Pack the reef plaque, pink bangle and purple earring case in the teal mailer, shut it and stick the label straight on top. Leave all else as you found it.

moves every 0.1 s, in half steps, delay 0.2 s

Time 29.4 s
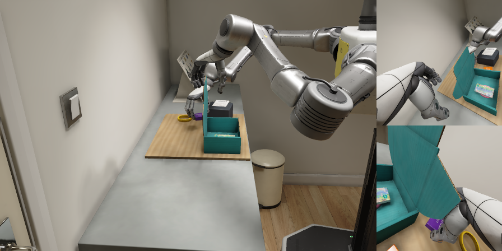C522 R507629600504599484410497457048t513515634i525580635m507577635r489575631e596550668 L516569511503599516574509433070t512492634i525407636m507406636r489406632e571559414

Rt501516498
Rt501516498
Rt501516498 L504498502
Rt501516498
Rt501516498
Rt501516498i499491499
Rt501516498
Rt501516498
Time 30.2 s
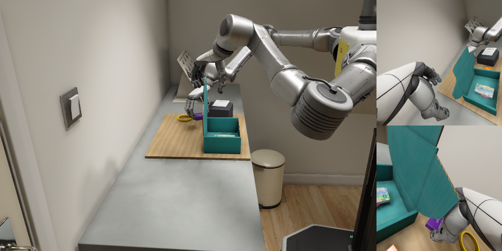C522 R507629600504599484410497457048t513515634i525580635m507578635r489575631e596550668 L516569511503599516574509433070t512492634i525407636m507406636r489406632e571559414

R506486513501496502500t501516498 Lt501496500i500503500m500504500r500503500
R509462535501490502500t501516498 Lt501493500i500506500m500507500r500507500
R510436560504482502500t501516498 Lt502490500i500509500m500510500r500509500
R512416579505476503500t501516498 Lt502490500i500510500m500510500r500510500
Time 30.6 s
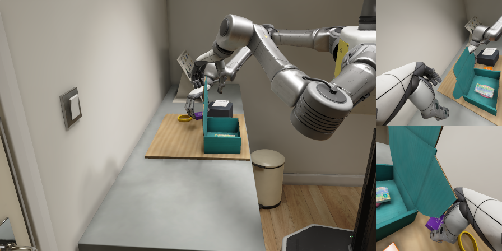C522 R507627602504599485411497455048t513515634i525580636m507577635r489575631e597549668 L516570511503599516574509433066t512490634i525408636m507408636r489408632e571559414

R529408583507470505500t501516498 Lt502490500i500511500m500511500r500511500
R552408579507466505500t501516498 Lt502491500i500506500m500506500r500506500
R581428557505464503500t501516498 Lt500498500i500506500m500506500r500505500
R610456527505464503500t501516498e572482547 Lt500498500i500504500r500503500
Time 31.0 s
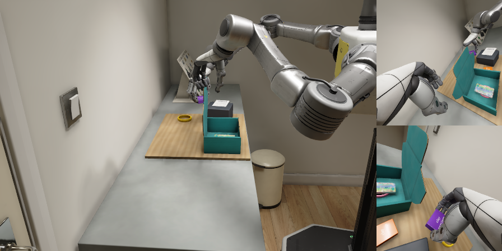C522 R513608620503600491422496437048t513515634i525580636m507577635r489575631e608536677 L516569511503599517574509433038t514476634i525422636m507422636r489422632e571559414

R619482488507464505500t501516498e562482536 Lt500501500i500502500m500501500
R609498446507462505500t501516498e534490518 Lt500495499i500503499m500502499
R581512410505462503500t501516498e495500497 Lt500499500i500501500m500501500
R544518383504464505500t501516498e456508477 Li500501500
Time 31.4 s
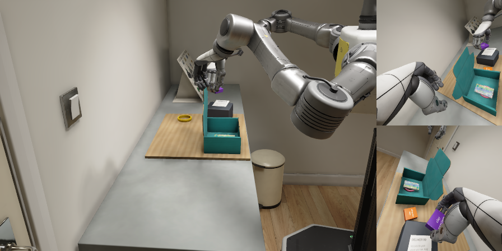C522 R532603621500600495438496421048t513515634i525580636m507577635r489575631e620532684 L516569512503599516574509433034t514475634i525425636m507425636r489425632e571558414

R516520371502466506500t501516498e427516458 Lt500496500i500503500m500501500
R499520367502468506500t501516498e412520444 Lt500499500i500499500m500499500
R493518369502470506500t500516498e410522435 Li500499500m500499500
R493516369501472507500t500516498e412524428 Li500498500
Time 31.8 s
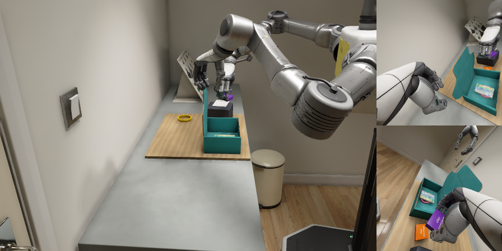C522 R540607597497600498460497408048t513515634i525580636m507577635r489575631e614533680 L516569512503599516574509433029t515472634i525428635m507427635r489425632e571558414

R494520373501472507500t500516498e418524423
R494526379501474507500t501516498e424532420
R495542402500478506500t500516498e438538427
R496562437498486504500t500516498
